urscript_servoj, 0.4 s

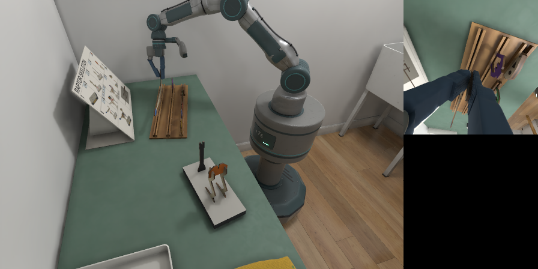R joints 52 43 69 19 76 -116, 485 -462 100, 18 28 -94, -85 53 0, 3. Torso joints 41. Camera 923 532 649, -43 -61 -66, -82 57 0
servoj([0.9146, 0.7476, 1.2001, 0.3339, 1.3243, -2.0266])
rq_move(247)
set_torso([0.041])

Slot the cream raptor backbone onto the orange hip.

servoj([0.8355, 0.6145, 1.2402, 0.3328, 1.4094, -1.9733])
rq_move(255)
